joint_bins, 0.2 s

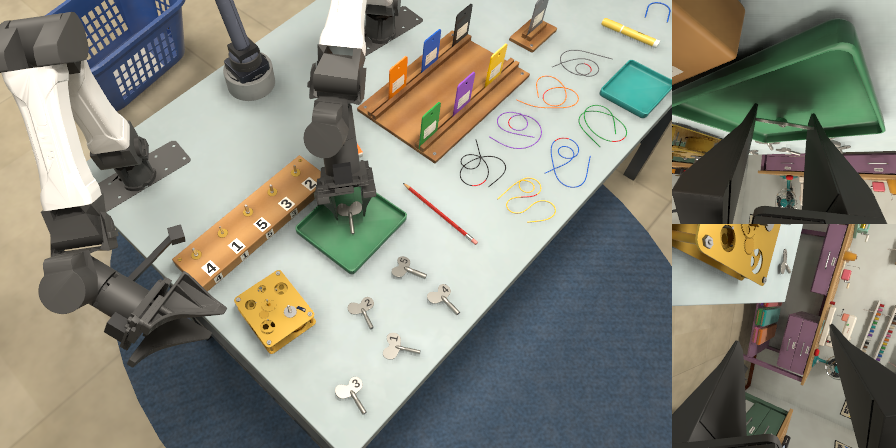R joints -30 6 135 -15 41 43, 447 -351 94, 83 39 -38, 19 44 88, 75. L joints 50 29 95 23 103 12, 392 -50 21, 51 -27 -82, 54 84 6, 44. Camera 856 -385 898, -44 29 -85, 62 79 -5

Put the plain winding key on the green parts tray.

125 117 125 143 128 128 255 128 128 132 121 128 128 114
